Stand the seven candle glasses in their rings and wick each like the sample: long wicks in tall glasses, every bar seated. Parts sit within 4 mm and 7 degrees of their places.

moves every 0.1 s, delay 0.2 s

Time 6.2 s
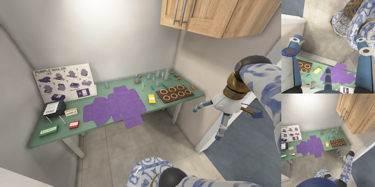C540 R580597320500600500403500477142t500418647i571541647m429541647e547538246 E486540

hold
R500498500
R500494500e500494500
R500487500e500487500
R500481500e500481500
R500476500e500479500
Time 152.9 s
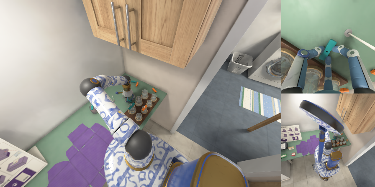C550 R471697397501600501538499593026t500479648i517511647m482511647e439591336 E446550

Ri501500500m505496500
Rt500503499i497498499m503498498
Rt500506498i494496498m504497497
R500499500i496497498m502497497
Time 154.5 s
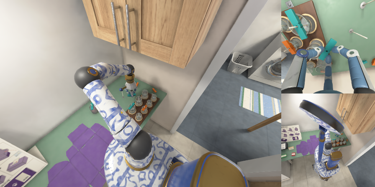C550 R485666392502600500460501592021t500480647i516510646m486509646e449565329 E446550

R520489492498466499500
R513493494499478499500e509492498
R506497497499489499500
Ri500497499m501496499
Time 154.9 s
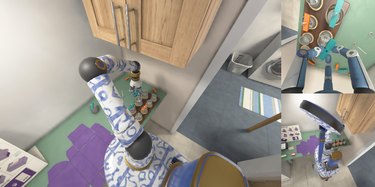C550 R493661388503600499421503562021t500479647i516510646m486509646e456557328 E446550

Rt500505498m501497499
R500500500500500500500
Ri500497500
hold
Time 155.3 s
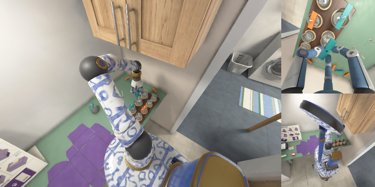C550 R494661388504600498419504559021t500479647i516510646m486509646e456558328 E446550

R500501500
R501507500502499501500
R502514501504497503500
R502518501
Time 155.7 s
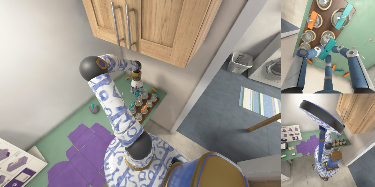C550 R494662388503600499419503558022t500479647i516510646m486509646e457558328 E446550

R501520500
R500521500
R500520500
R501517500
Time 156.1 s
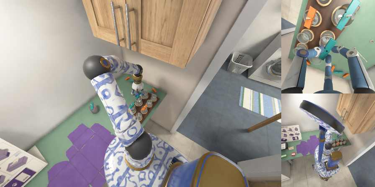C550 R494670388501600501418500557022t500479647i516510646m486509646e459560332 E446550

R501512499
R500506499
hold
hold
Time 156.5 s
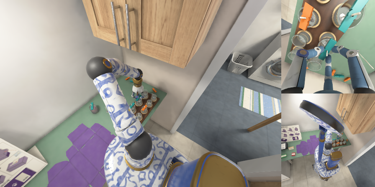C550 R495676388501600501418500557022t500479647i516510646m486509646e459562334 E446550

hold
Rt500503499i500498500m500498500
Rt500501500i500499500m500499500
Rt500499500i501500500m499500500
Rt500498500i502501500m498501500
Rt500498500i503501500
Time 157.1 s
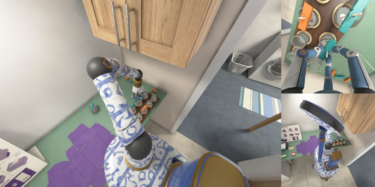C550 R495676388501600502418500557022t500479647i517510647m486509647e459562334 E446550

Rt500498500i503502500m497502500
Rt500495499i505503500m492504500
Ri505503500
hold
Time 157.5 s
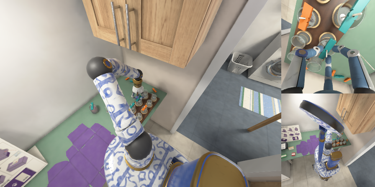C550 R495676388501600502418500557031t500475647i520512646m482511647e459562334 E446550

hold
hold
hold
R500495500
R500485500e497494493
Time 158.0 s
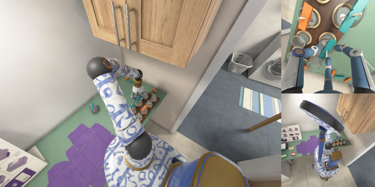C550 R495676388501600502418500557039t500472646i524514647m477514647e459562334 E446550

R498477501e496491489
R493474501e496489486
R483479503e493492486
R467490505e486500488
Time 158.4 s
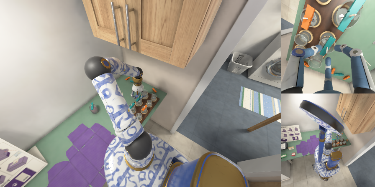C550 R494669388501600502418500557039t500472646i524514647m476514647e458559330 E446550

R451501508e479508490
R439508509500501501500e474515492
R434511510500501501500
R432513510
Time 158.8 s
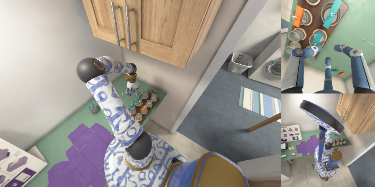C550 R475666392501600502418500557039t500472646i524514647m476514647e450561326 E446550

R433513510499500501500
R436512510e478525498
R446510509500501501500
R459508506
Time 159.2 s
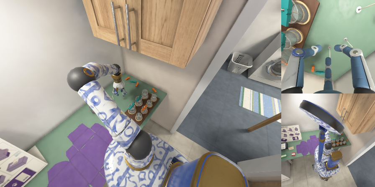C550 R451671395501600500418501558039t500472646i524514647m476514647e440571324 E446550

R476505504
R489502502
hold
hold
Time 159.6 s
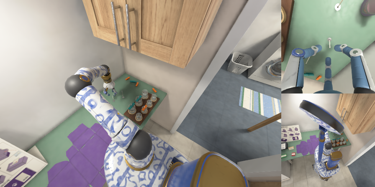C550 R435674398501600500419500558039t500472646i524514647m476514647e436576324 E446550

hold
R501511500t500504500i496497500m504497500
R501523500t500510500
R501526501t500507500i496497500m504497500
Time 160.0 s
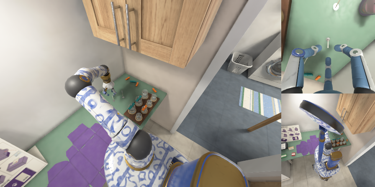C550 R435674398500600501419500558039t500472646i524514647m477514647e436576325 E446550

R501522500t500505500i495498500m504497500
R501512500t500502500i496498500m504498500
Ri497499499m503498499
R500500500t500505498i495497497m506497497
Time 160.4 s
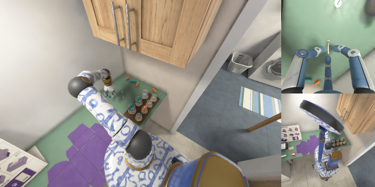C550 R436684398500600500419500558025t500481646i518511647m482510647e435581327 E446550

Rt500501500i498499500m502499500
Rt500501501i500500501m500500501
Rt500502501i499499501m502499501
Rt500504500i497498500
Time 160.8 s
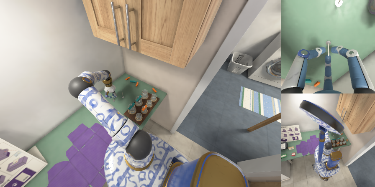C550 R436685398500600501419500558018t500483646i515509646m485508646e435581327 E446550

Rt500505500i496498500m504498500
Rt500505500i496498500m504498500
Rt500505500i496498500m504498500
Rt500505500i496498500m504498500
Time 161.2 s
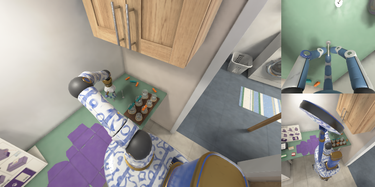C550 R436685398500600501419500558008t500489647i511507646m489506646e435581327 E446550

Rt500505500i496498500m504498500
Rt500504500i496498500m504498500
Rt500501500i496497500m504497500
Rt500503498i496498497m504498497
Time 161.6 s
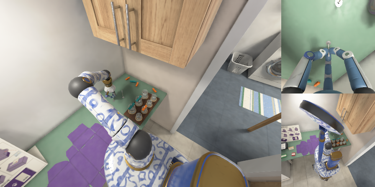C550 R436685398500600501419500558000t500494647i508505647m492505647e435581327 E446550

hold
Ri497499497m503499497
R500497500
R500493500e498499497
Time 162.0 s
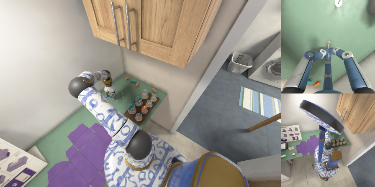C550 R436685398500600501419500558000t500494646i508505646m493504646e435581327 E446550

R501485500
R504477500
R512463500500502500500
R520453500500503500500
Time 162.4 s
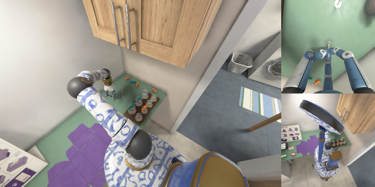C550 R437677398500600501419499558000t500494646i508505646m493504646e436578325 E446550

R530452500500504500500e514472493
R537459501499505500500e515477496
R534471501499504500500
R527482500499503499500
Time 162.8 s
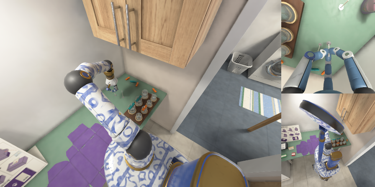C550 R449659398499600501423499563000t500494646i508505646m493504646e441567322 E446550

R514491500500502499500
hold
hold
R500501500
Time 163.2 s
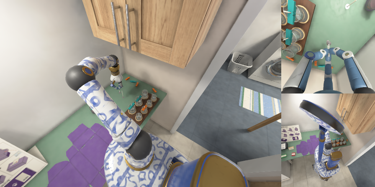C550 R454656398500600501424499565000t500494646i508505646m493504646e444563322 E446550

hold
hold
B498498500
B492494500
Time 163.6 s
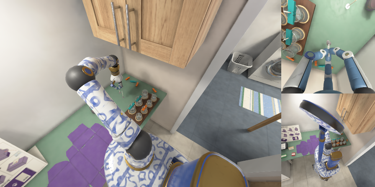C550 R455656398500600501424500565000t500494646i508505646m493504646e444563322 E446550

B483487500
B473480500
R502499500 B467474501
B464472501
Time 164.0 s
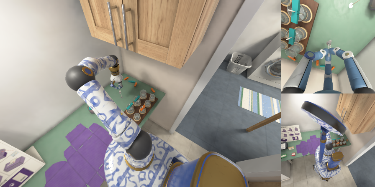C550 R455656398500600501424500565000t500494646i508505646m493504646e445563322 E446550

B463471501
B464473500
B468476500
B475481500
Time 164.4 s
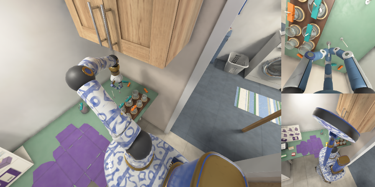C550 R454656398500600501424500565000t500494646i508505646m493504646e442563322 E446550

B483487501
B492494500
hold
hold
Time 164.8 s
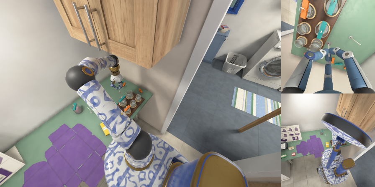C550 R454656398500600501424499565000t500494646i508505646m493504646e444563322 E446550

hold
hold
hold
hold
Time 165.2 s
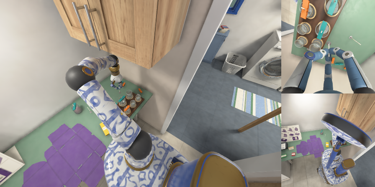C550 R455656398500600501424500565000t500494646i508505646m493504646e444563322 E446550

Re495505499
Re484515497
Re476525496
Re473532496
R500501500e475535497
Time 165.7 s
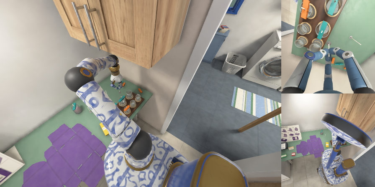C550 R455656398500600501424500565000t500494646i508505646m493504646e439569321 E446550

Re477538499
Re480541500
Re487531501
hold
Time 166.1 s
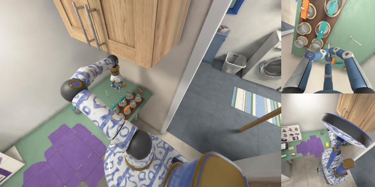C550 R455656398500600501424500565000t500494646i508505646m493504646e429585321 E446550

hold
hold
hold
R508501500500501500500
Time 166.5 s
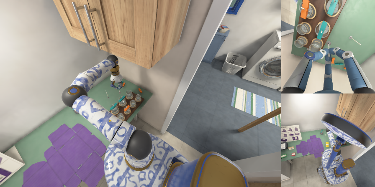C550 R455656398500600501424499565000t500494646i508505646m493504646e428588321 E446550

R518502500500502500500e503502506
R532504500500504500500e506503511
R542506500500506500500e510502516
R553508500500507500500e515499521
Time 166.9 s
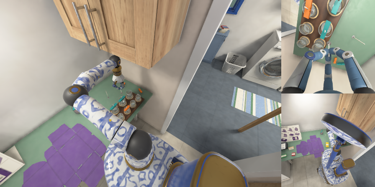C550 R462657398500600501426499567000t500494646i508505646m493504646e429588323 E446550

R558509501499507500500e518502525
R555510501500507500500e519504525
R547512501500506499500e518506523
R532513500500504499500
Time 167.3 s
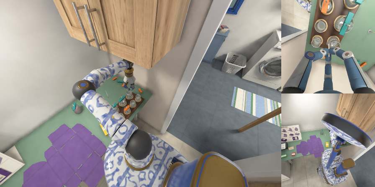C550 R487661398500600501434499575000t500494646i508505646m493504646e436589333 E446550

R519513500500503499500
R508509500
Rt500501499i496498498m504499498
hold
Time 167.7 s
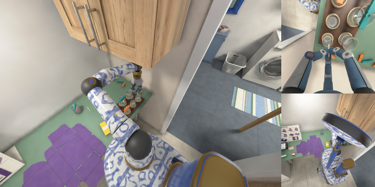C550 R494666398500600500437500578000t500494646i508505646m493505646e440591338 E446550

hold
hold
R501509500498500501500
R502520500496500501500
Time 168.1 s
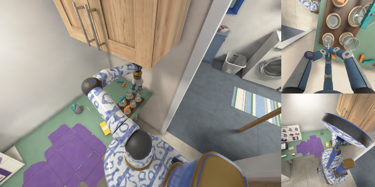C550 R494666398501600500437500578000t500494646i508505646m493505646e440591338 E446550

R501527501496500501500e504517509
R501528500e501517506
R500522500e499514503
R500514500e499507501
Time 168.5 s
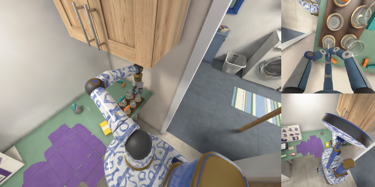C550 R494677398500600496437503577000t500494646i508505646m493505646e442597341 E446550

R500507500
hold
hold
R500499500
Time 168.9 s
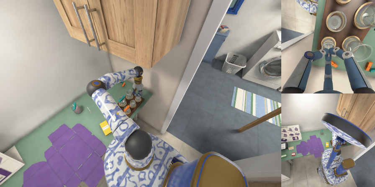C550 R494679398499600496437503578000t500494646i508505646m493505646e442599342 E446550

Ri497499499m502499499
R500499500t500501500i499500500m501500500
R500498500t500499500i501500500m499500500
Rt500498500i501501500m499501500
R500498500500499500500t500498500i502501500m498501500
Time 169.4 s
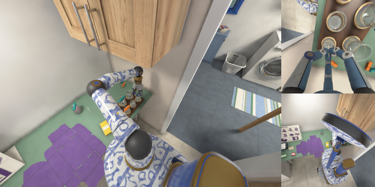C550 R494679398499600496437503577001t500494646i509505647m492505646e442599342 E446550

R501493502500496500500t500497500i502501500
R501488506501492500500t500493500i505503500m495503500
R502490513501482501500t500488500i510505500m490505500
R503496520501472501500t500484500i514508500m486508500e512499510
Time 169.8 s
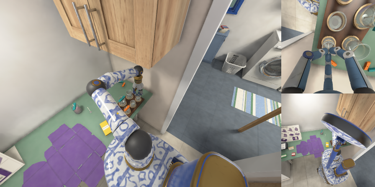C550 R495676399500600497432502574008t500489646i511507646m490506646e442597342 E446550

R505503526501463501500i510506500m489506500e516505514
R505510529502458501500t500493500e518507515
R505514531502455501500i502501500e521510517
R505516532502454501500e522513517
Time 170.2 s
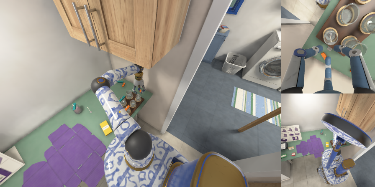C550 R497678411500600498403501525038t500473646i523514646m477514646e449598347 E446550

R505517530502457501500
R505515527503461501500
R504512521502470500500
R502508514502480500500
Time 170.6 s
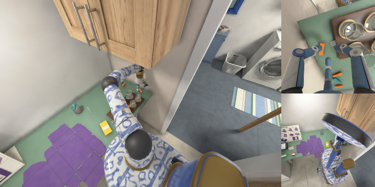C550 R499684423500600499406500466039t500473646i524514646m476514646e458603354 E446550

R500504507501490500500
R500501502
hold
R500500500501500500500
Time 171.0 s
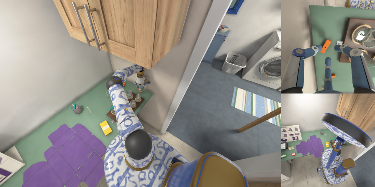C550 R499686426501600500411500454039t500473646i524514646m476514646e462604356 E446550

hold
hold
R500506500
R500513500e500509501
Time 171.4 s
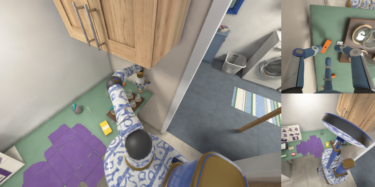C550 R499686426501600501411501454039t500473646i524514646m476514646e461604355 E446550

R500520500e501513502
R500522500e502515503
R500519500e501512501
R500514500
